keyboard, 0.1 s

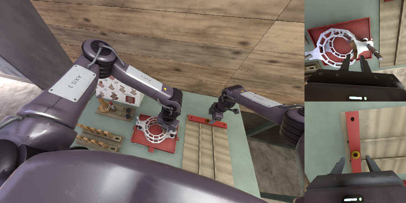R 417 706 354, 0 100 0, -25 0 -97, 66. L 80 624 243, 0 100 -1, 87 -1 -49, 30. Base. Camera 791, 0 82 58, 100 0 0

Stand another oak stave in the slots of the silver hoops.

L> a11 r10 q3
